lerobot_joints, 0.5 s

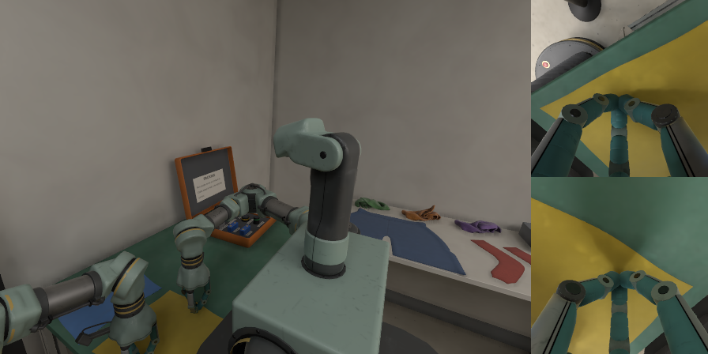R joints 90 29 -96 118 -123 102 57, 406 -92 32, -3 0 -100, -100 -1 3, 0, tips 0 -7 147, 6 4 148, -7 4 147. L joints 98 28 -107 118 -115 90 63, 406 95 32, -3 0 -100, 100 1 -3, 0, tips 0 6 148, 6 -4 148, -7 -4 148. Torso joints 330. Base. Camera -47 337 622, 46 -84 -28, -87 -48 4
{"right_j1.pos": 89.9, "right_j2.pos": 28.9, "right_j3.pos": -96.4, "right_j4.pos": 117.7, "right_j5.pos": -123.1, "right_j6.pos": 101.9, "right_j7.pos": 56.7, "right_grip.pos": 0, "right_thumb_x.pos": 0.0, "right_thumb_y.pos": -7.1, "right_thumb_z.pos": 147.1, "right_index_x.pos": 6.2, "right_index_y.pos": 3.8, "right_index_z.pos": 147.7, "right_middle_x.pos": -6.6, "right_middle_y.pos": 3.7, "right_middle_z.pos": 147.4, "left_j1.pos": 97.7, "left_j2.pos": 28.1, "left_j3.pos": -106.6, "left_j4.pos": 118.3, "left_j5.pos": -115.2, "left_j6.pos": 89.9, "left_j7.pos": 62.8, "left_grip.pos": 0, "left_thumb_x.pos": 0.0, "left_thumb_y.pos": 6.2, "left_thumb_z.pos": 147.7, "left_index_x.pos": 6.5, "left_index_y.pos": -4.3, "left_index_z.pos": 148.0, "left_middle_x.pos": -6.7, "left_middle_y.pos": -4.4, "left_middle_z.pos": 147.6, "t1.pos": 329.7, "forward.pos": 0.0, "left.pos": 0.0, "turn_left.pos": 0.0}

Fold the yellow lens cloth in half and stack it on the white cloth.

{"right_j1.pos": 89.6, "right_j2.pos": 29.0, "right_j3.pos": -96.5, "right_j4.pos": 117.8, "right_j5.pos": -123.4, "right_j6.pos": 101.7, "right_j7.pos": 56.9, "right_grip.pos": 0, "right_thumb_x.pos": 0.0, "right_thumb_y.pos": -2.3, "right_thumb_z.pos": 144.5, "right_index_x.pos": -0.3, "right_index_y.pos": -0.2, "right_index_z.pos": 144.1, "right_middle_x.pos": -0.2, "right_middle_y.pos": -0.1, "right_middle_z.pos": 143.8, "left_j1.pos": 97.4, "left_j2.pos": 28.1, "left_j3.pos": -106.7, "left_j4.pos": 118.3, "left_j5.pos": -115.5, "left_j6.pos": 89.8, "left_j7.pos": 63.1, "left_grip.pos": 3, "left_thumb_x.pos": 0.0, "left_thumb_y.pos": 11.2, "left_thumb_z.pos": 146.7, "left_index_x.pos": 9.5, "left_index_y.pos": -5.3, "left_index_z.pos": 148.1, "left_middle_x.pos": -8.8, "left_middle_y.pos": -4.6, "left_middle_z.pos": 146.5, "t1.pos": 329.7, "forward.pos": 0.1, "left.pos": -0.2, "turn_left.pos": 0.0}
